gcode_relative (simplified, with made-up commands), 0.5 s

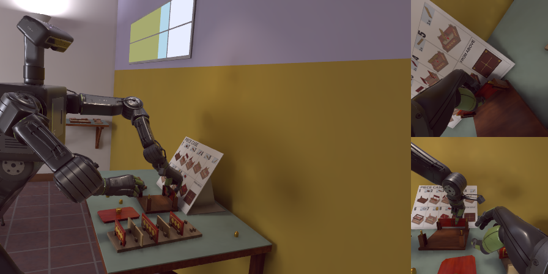R 383 -24 124, 43 66 -61, 87 -12 49, 30, tips 15 25 124, 24 70 126, 6 70 126, -10 40 66, -22 39 60. L 549 135 62, -4 29 -96, -98 -19 -2, 1, tips 14 -38 125, 21 -54 126, 3 -54 126, -10 -41 66, -22 -39 60. Base. Camera 389 -1193 535, 21 97 -15, 98 -20 10

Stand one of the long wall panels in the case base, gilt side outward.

T1 G91 G1 X0.0 Y0.0 Z0.0 A0.0 B0.0 C0.0 S30.2
T2 G91 G1 X0.1 Y-0.1 Z-16.1 A0.0 B0.0 C0.0 S0.0
